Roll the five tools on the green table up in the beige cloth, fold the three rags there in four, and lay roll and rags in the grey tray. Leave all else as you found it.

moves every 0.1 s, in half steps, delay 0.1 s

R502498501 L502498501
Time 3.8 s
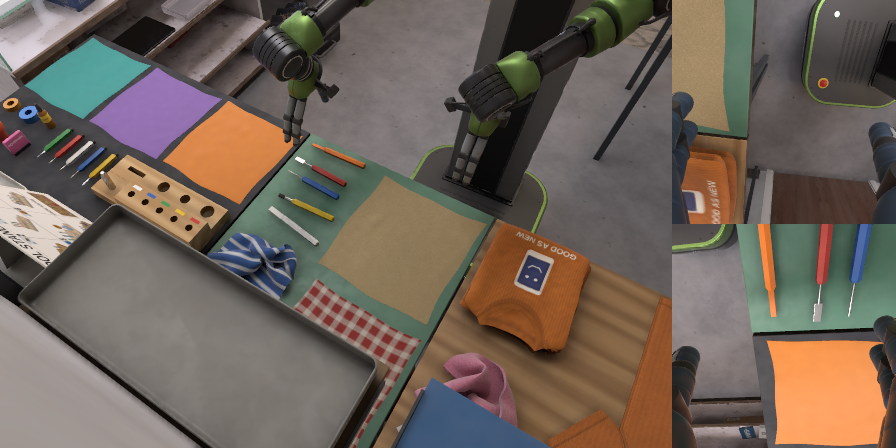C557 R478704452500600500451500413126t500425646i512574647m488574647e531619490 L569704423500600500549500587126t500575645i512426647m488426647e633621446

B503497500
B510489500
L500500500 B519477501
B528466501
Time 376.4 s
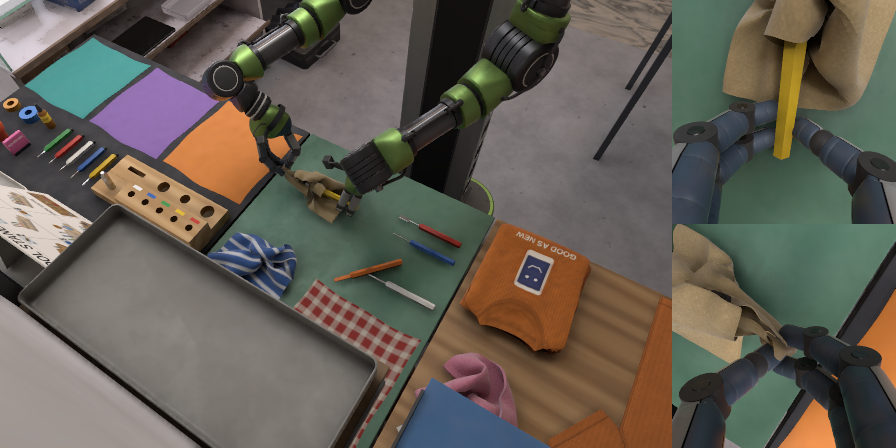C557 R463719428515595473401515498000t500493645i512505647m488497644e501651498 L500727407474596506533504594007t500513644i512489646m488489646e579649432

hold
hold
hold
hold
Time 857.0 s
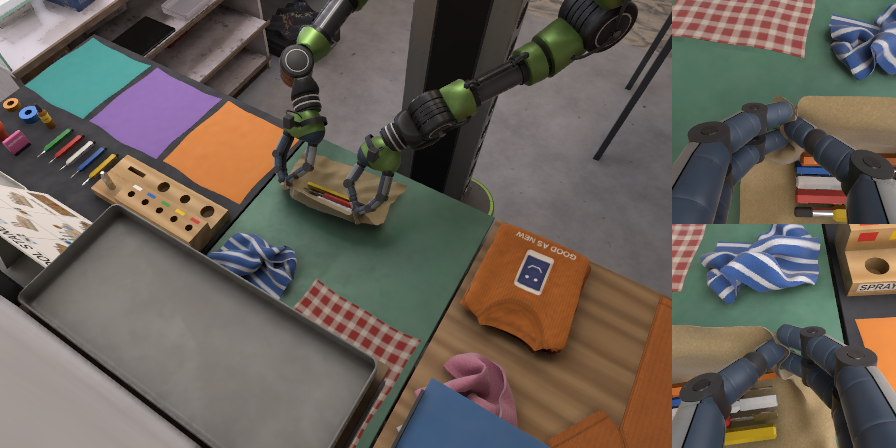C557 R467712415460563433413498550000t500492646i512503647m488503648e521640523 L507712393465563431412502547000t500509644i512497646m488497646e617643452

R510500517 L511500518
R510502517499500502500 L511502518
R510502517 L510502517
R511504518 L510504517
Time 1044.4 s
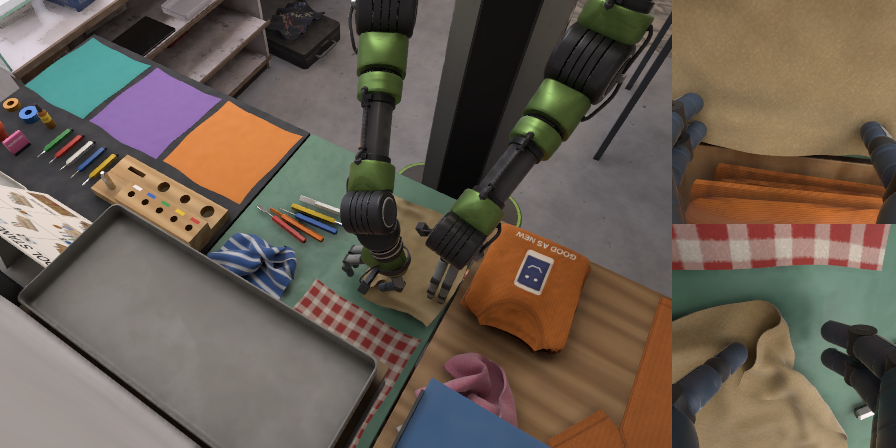C557 R509727361476596514416472547055t500463645i512536647m488536647e517624436 L552730366500600500549501587118t500568646i512433647m488433647e595631406

R481498518 Lm500501500
R481498515
R481498518 Lt500499500
R483498520
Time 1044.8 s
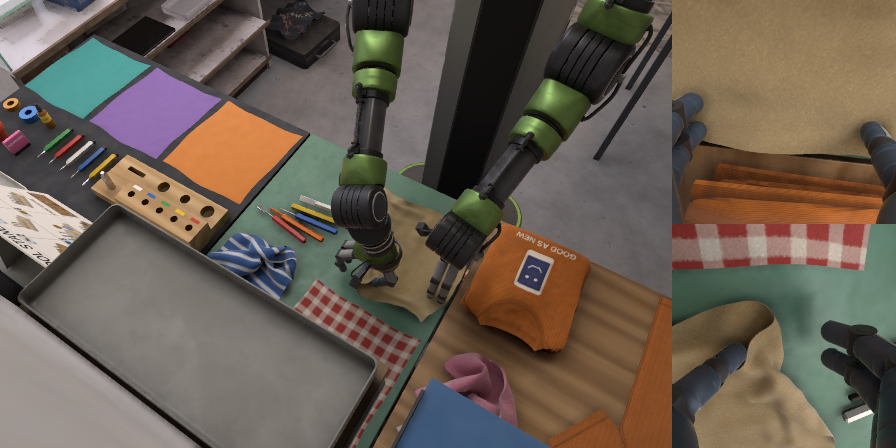C557 R506727363476596513416472547056t500462645i512536647m488536647e516626439 L552730366499600500549500587118t500568646i512433647m488433647e595631406

R484498521
R484498518
R483498520t500502500
R481496518
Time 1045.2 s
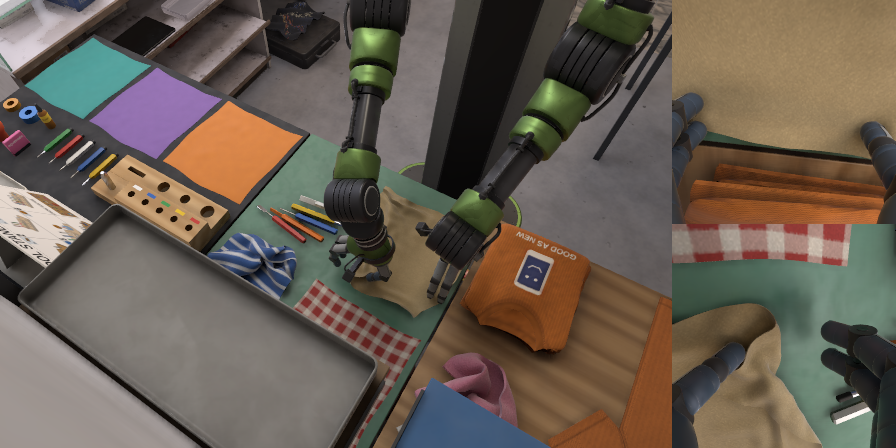C557 R503726367476596514416472547057t500461645i512536647m488536647e516628443 L552730366499600500549501587118t500568646i512433647m488433646e595631406

R480498517t500503500
R478498516 Lm500499500
R476498512
R475498513t500503500
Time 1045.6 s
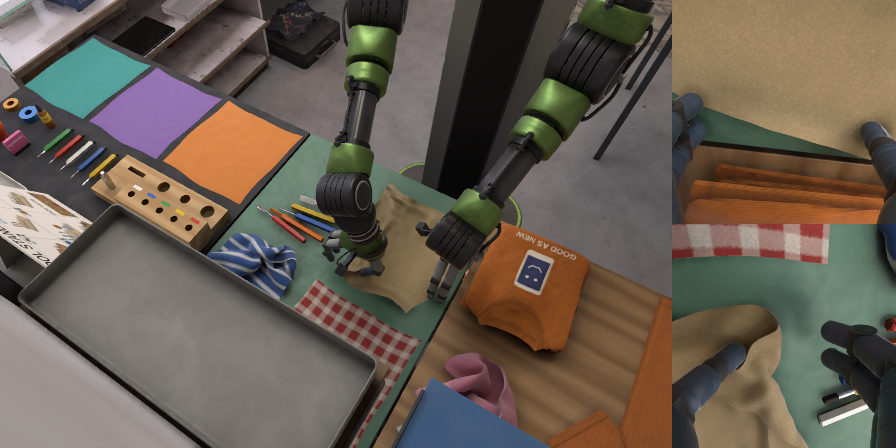C557 R499726369476596514416472547057t500462646i512536647m488536647e515629446 L552730366499600500549500587117t500568646i512433647m488433647e595631406

R473500512t500503500
R472500511
R470498510
R471498508 Lm500501500
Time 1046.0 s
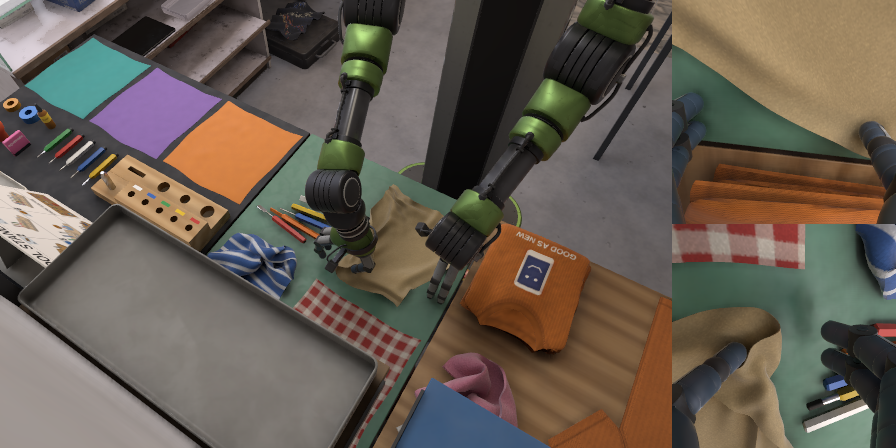C557 R495726371476596514416473547056t500462646i512536647m488536647e513630447 L552730366499600500548500587117t500567646i512433647m488432646e595631405

R470498507 Lt500501500
R471498505
R471498505t500505499 Lt500502499
R474498508 Lt500502499
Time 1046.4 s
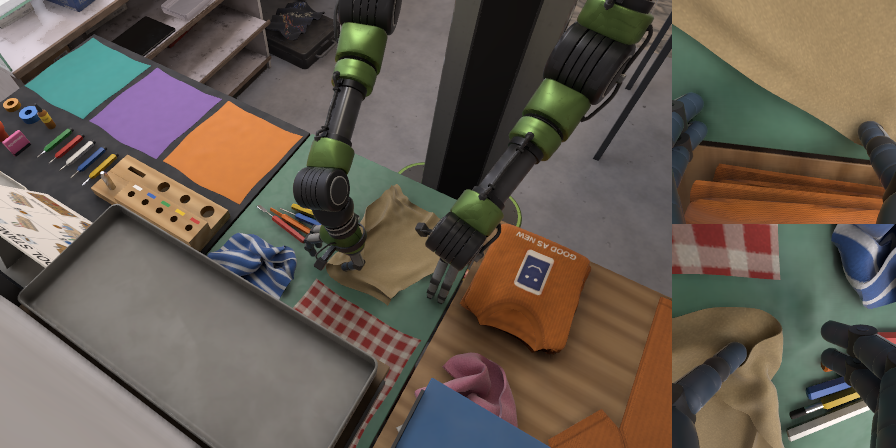C557 R490726372476596514416473547056t500462646i512536647m488536647e511629447 L552730365500600500548500588116t500567646i512433647m488433647e595631405

R474498508 Lt500503499
R475498506
R474500505
R475500503
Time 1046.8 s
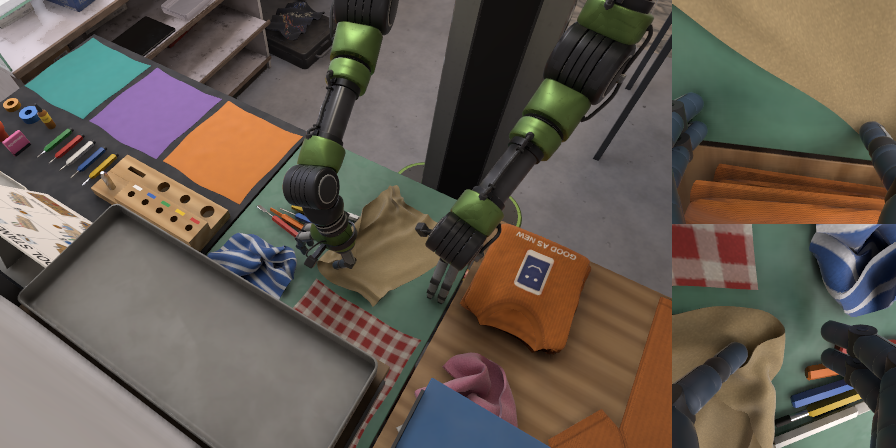C557 R485726373476596514416473547055t500464645i512536647m488536647e510629447 L552730366499600500548500588117t500568645i512433647m488433647e595631405

R478498503
R484498501t500502500 Lt500501500
hold
hold
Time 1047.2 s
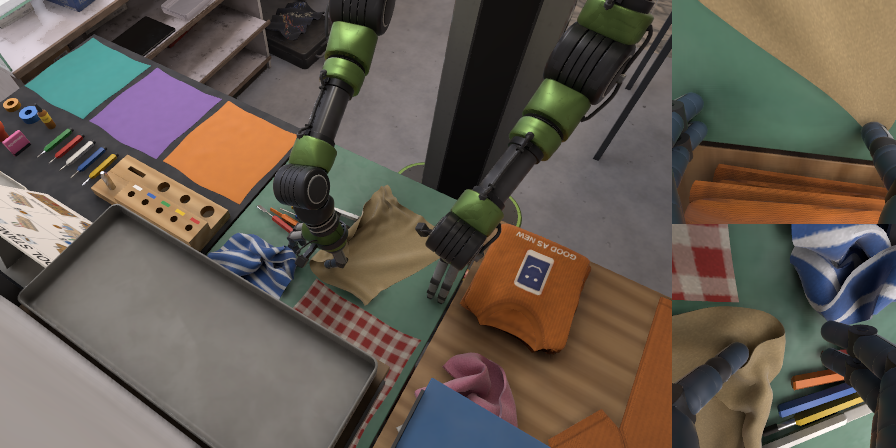C557 R482726373476596514416472547055t500464645i512536647m488536647e508628446 L552730366499600500548500588118t500569645i512433647m488433647e595631405

Rt500502500
hold
R500496503t500502500
R506484502t500502500
R510472503 Lt500500501
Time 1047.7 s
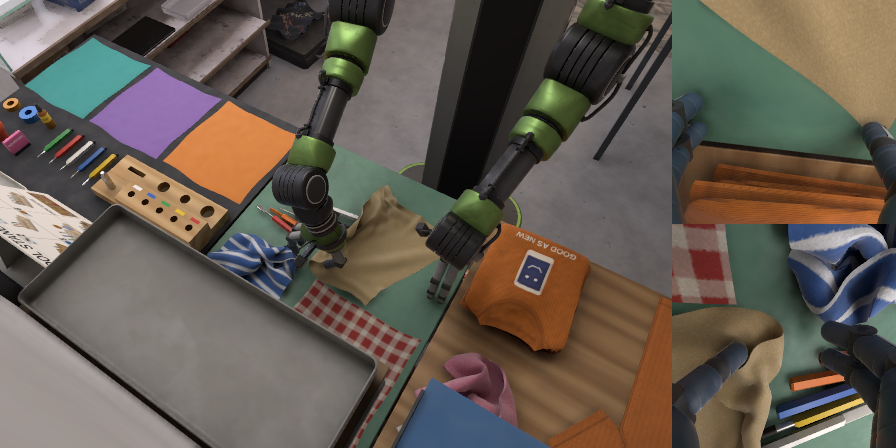C557 R482726374476596514416472547055t500463646i512536647m488536647e509629447 L552730366499600500548500588118t500569645i512433647m488433647e595631405

R514462501t500502500
R516458502
R518458503
R518458503t500501500 Lt500500499
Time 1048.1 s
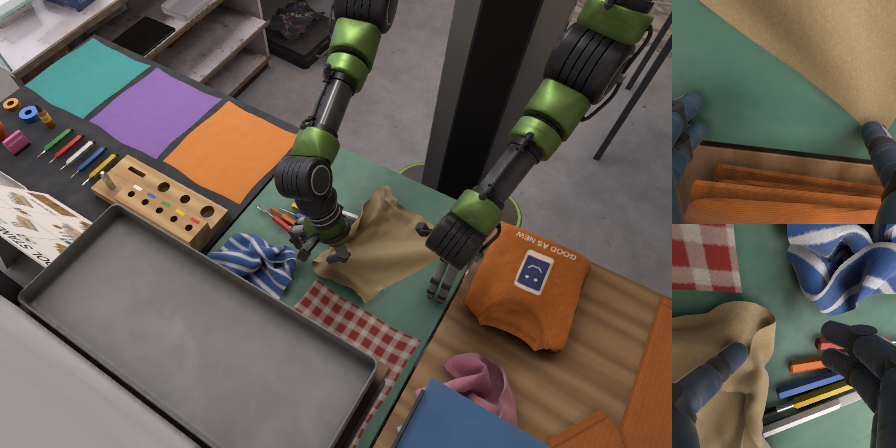C557 R484719373476596513416472547054t500464646i512536647m488536647e511631451 L552730366500600500549500587118t500569646i512433647m488433647e595631405

R518460503t500499500
R516460502 Lt500499499
R510472503
Rt500499500
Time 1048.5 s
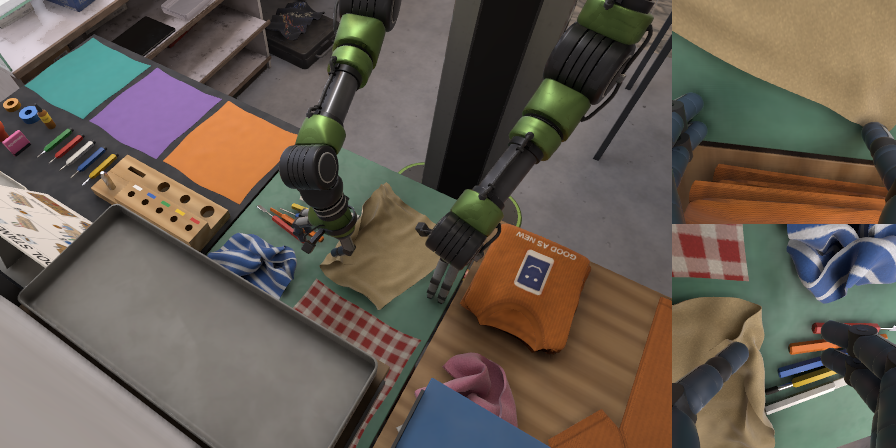C557 R487713374476596513416472547055t500464646i512536647m488536647e513633454 L552730366500600500549500587119t500569645i512433647m488433646e595631406

Lt500498501
R502498501
hold
R500498503 L502498501t500494501i500504500m500505500
R494498505 L500488503t500487500i500512500m500512500
R486496509 L499476502i500512500m500512500
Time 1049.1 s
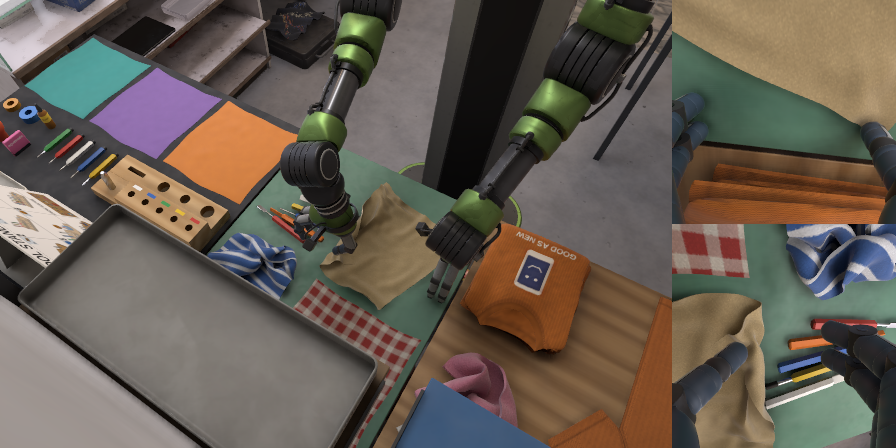C557 R486712374476596514416472547055t500463646i512536647m488536647e513633454 L553730366500600500549500587109t500564645i512437647m488438647e596631406

R482496511 L498468503t500497500i500502500m500502500
R483496512 L498468503t500491501i500507501m500508501
R487496510 L495474504499490502500t500497500i500502500m500502500
R490496510 L492480501499478502500t500490500i500508500m500508500
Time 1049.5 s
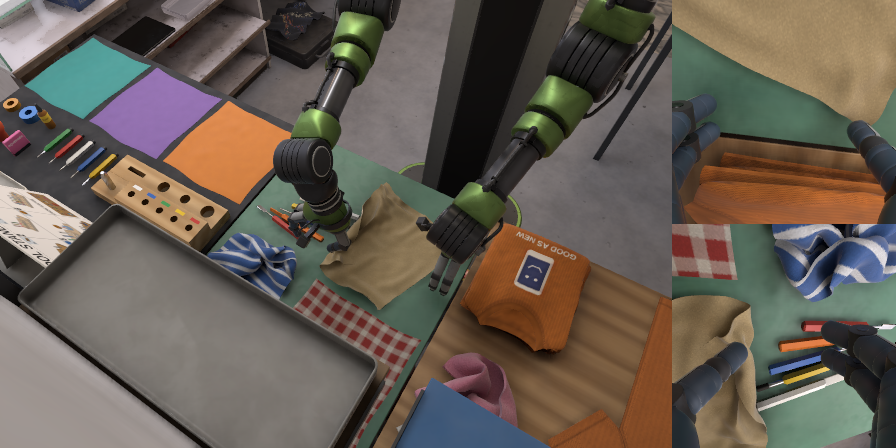C557 R483712376476596514416472547055t500463646i512536647m488536647e512633455 L552725366499600499548501588090t500554646i512446647m488447647e598633409

R491498508 L487484500498468503500t500500499i500501499m500500499
R494498508 L483486500498466503500
R495498506 L477486497498466503500m500498500
R497498508 L472486497498466503500t500502500
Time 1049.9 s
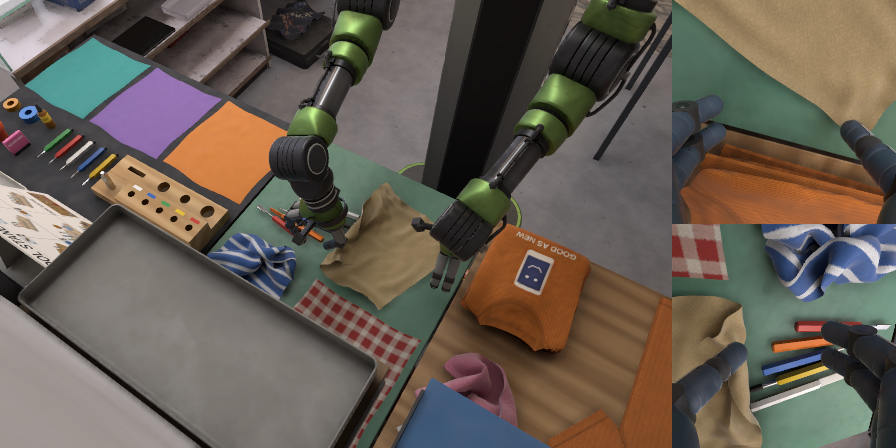C557 R482711377476596514416472547055t500463646i512536647m488536647e512633456 L549722366498600498530503595089t500553645i512447646m488447646e599633409

R497498508 L468488496498466503500
R497498508 L466490495498466503500
R495498506 L466490495498468503500
R496498505 L466492495498468503500
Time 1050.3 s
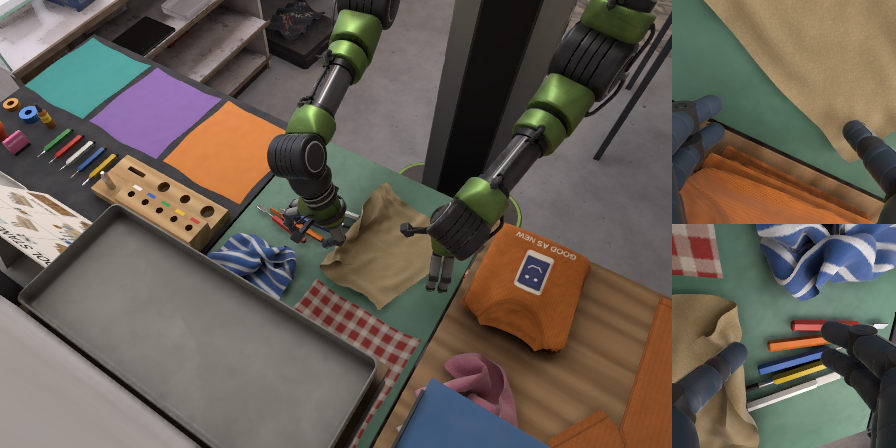C557 R481711378476596514416472547055t500463646i512536647m488536647e512633457 L543720364497600496510504599090t500554645i512447646m488447647e598633408

R498498506 L469494494498466503500
R498498506 L469496494498466503500
R498498506 L472496494499466504500
R496498505 L473498492500466503500
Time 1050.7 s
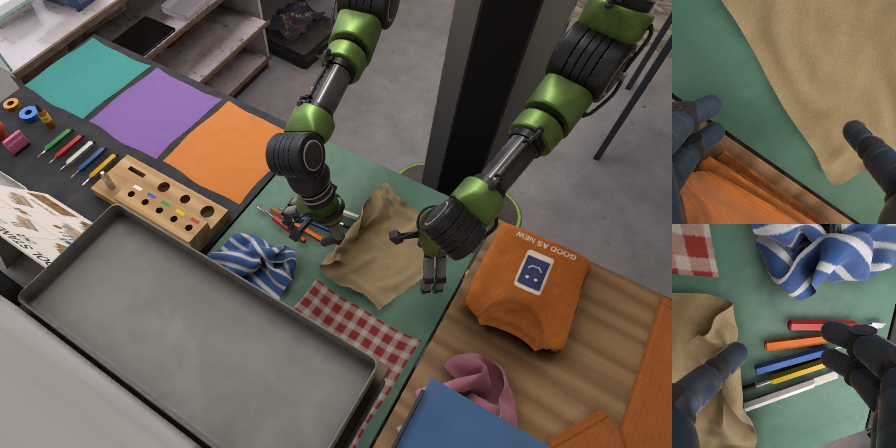C557 R481711379476596514416472547055t500463646i512536647m488536647e512634457 L538720363497600494490506599090t500554645i512447646m488447647e597632408

R496498505 L476500492500466503500
R496498505 L474500491500466503500
R498498506 L475502493500468503500
R498498506 L475500493500468503500
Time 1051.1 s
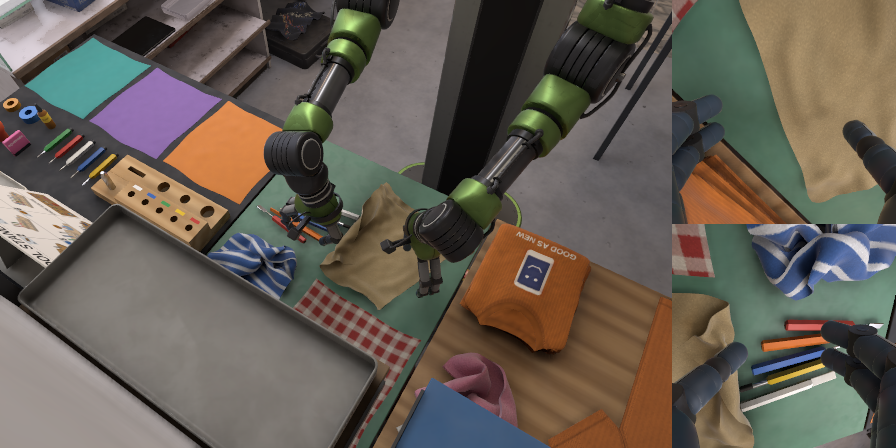C557 R480711379476596514416472547055t500463646i512536647m488536647e512634458 L533720361497600494470505595090t500554645i512447646m488447647e595632406

R498498506 L476502492500468503500
R496498505 L476502492502466504500
R498498506 L474504491502466504500
L474506491500466503500
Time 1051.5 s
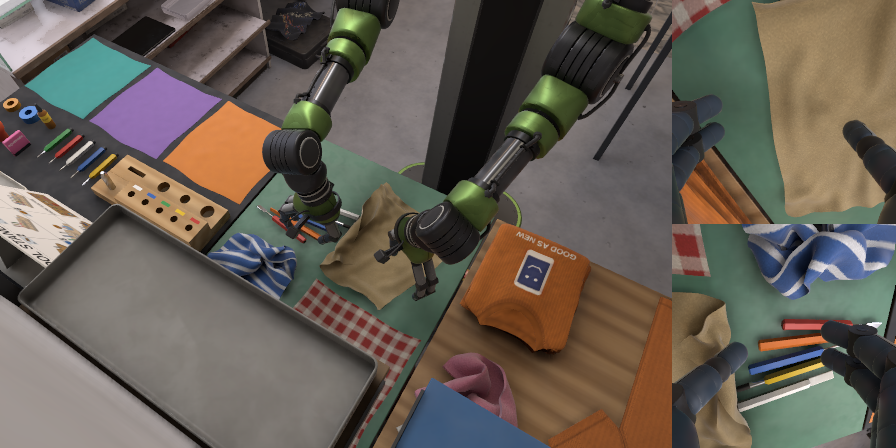C557 R479711380476596514416472547055t500463646i512536647m488536647e512634458 L528721360497600494451503587090t500554645i512447646m488447647e594631405

R499500504 L477508490500466503500
R499500504 L479508491500468503500
L485504494500478503500
R500498503
